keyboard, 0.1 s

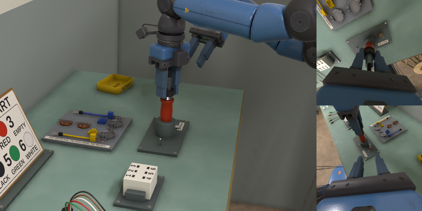R 118 428 1312, -45 64 -62, -81 -1 58, 36. L 45 462 1158, 0 100 0, 74 0 68, 32. Base. Camera 593, 2 40 92, 100 -5 0

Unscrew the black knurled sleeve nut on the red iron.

L> e3 z15
